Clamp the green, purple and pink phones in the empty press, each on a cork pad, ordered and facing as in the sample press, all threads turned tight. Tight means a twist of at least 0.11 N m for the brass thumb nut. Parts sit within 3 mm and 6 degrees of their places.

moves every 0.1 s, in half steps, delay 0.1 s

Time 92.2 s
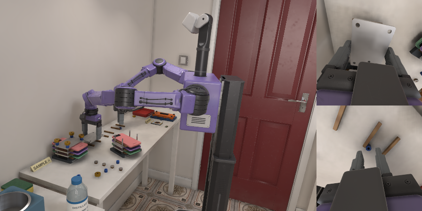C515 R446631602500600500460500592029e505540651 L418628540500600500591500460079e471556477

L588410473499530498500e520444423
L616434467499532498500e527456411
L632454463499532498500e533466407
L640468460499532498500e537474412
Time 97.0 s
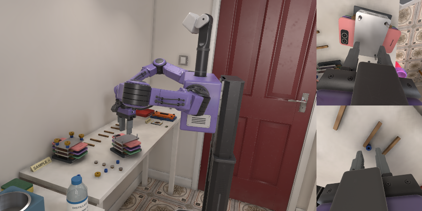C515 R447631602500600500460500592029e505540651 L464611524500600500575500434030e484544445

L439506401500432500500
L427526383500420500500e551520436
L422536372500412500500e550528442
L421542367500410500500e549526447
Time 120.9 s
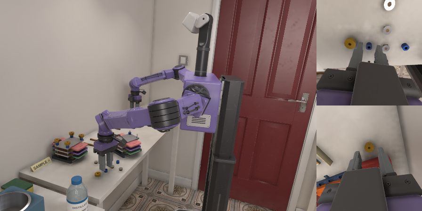C515 R462630667500600500419500559040e542550677 L451637475500600500559500581029e508553421

L500516500
hold
hold
hold
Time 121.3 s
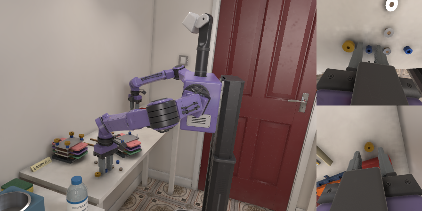C515 R462630667500600500419500559040e542550677 L451640475500600500559500581029e507553421

L500500500500500500480
hold
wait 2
L500496500
L500478500501500502495
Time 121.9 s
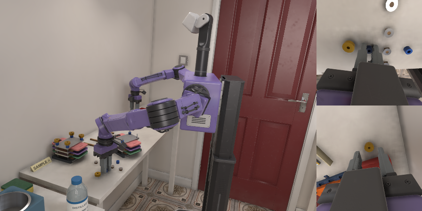C515 R462630667500600500419500559040e542550677 L451640475500600500559500581014e507553421

L501458504
L500442524
L501436550
L500434585e457472529
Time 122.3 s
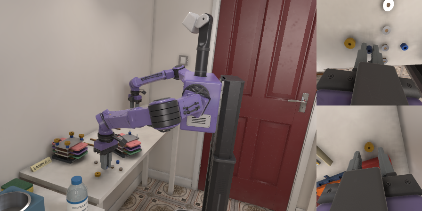C515 R462630667500600500419500559040e542550677 L451634476499600500559500581014e508552421

L501434611
L500434628
L499434634
L500434635
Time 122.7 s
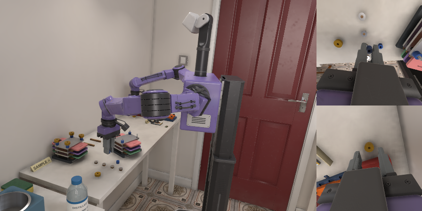C515 R462630667500600500419500559040e542550677 L451623492499600500559501581014e499546427

L501436633e434450588
L501444618e447460582
L502456598e459470571
L502482567
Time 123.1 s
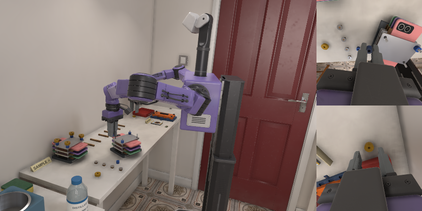C515 R462630667500600500419499559040e542550677 L450613514500600500559501581014e488537442

L501504540
L501512519
L500510507
hold
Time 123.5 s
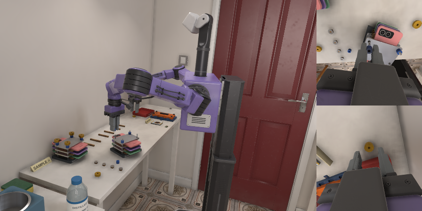C515 R462630667500600500419499559040e542551677 L451611524500600500559500581014e484535449

hold
hold
L505506494
L509514492
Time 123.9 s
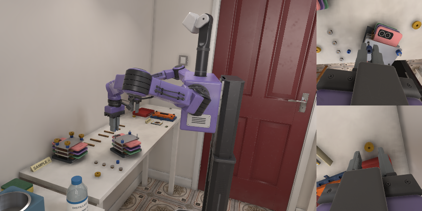C515 R462630667500600500419500559040e542551677 L451612524499600500559500581014e483535449

L509518492
L507520495
L502524499
L500528500
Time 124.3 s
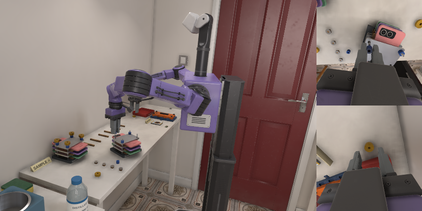C515 R462630667500600500419500559040e542551677 L452615523500600500559500581014e484536448

L500530500
L500528500
Le496514501
L500508500
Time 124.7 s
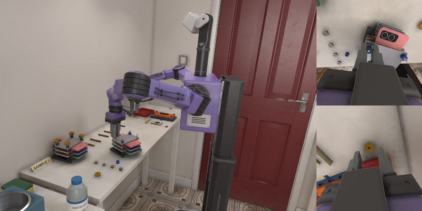C515 R462630667500600500419500559040e542551677 L452620523500600500559500581014e483538449

hold
hold
hold
L500506500
L500510500
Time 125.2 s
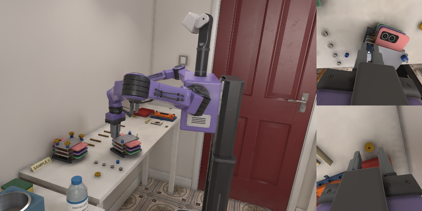C515 R462630667500600500419500559040e542551677 L452620523499600500559500581014e482539449

hold
L499504498500500500510
hold
hold
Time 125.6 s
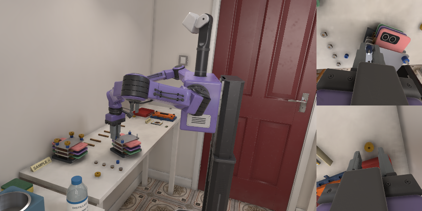C515 R462630667500600500419500559040e542551677 L452621523500600500559500581018e482539449

hold
L500496500
L500476500
L503454498500502500505
L508440483500506500500
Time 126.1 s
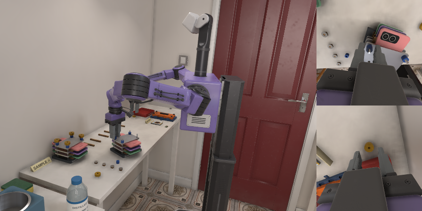C515 R462630667500600500419500559040e542551677 L452619523500600500559500581026e482539449

L513440459500514500500e532486459
L522454422499526498500e553504425
L532474391499538498500e572526403
L536504379500550500500
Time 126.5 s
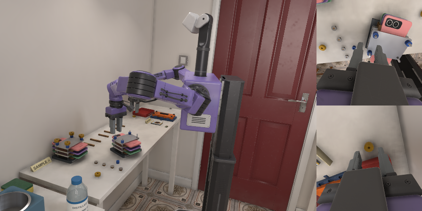C515 R462630667500600500419500559040e542551677 L454610515500600500567500575029e488536442

L536534386500556500500
L528574413499556498500
L519602443497550499500
L510604472497536499500
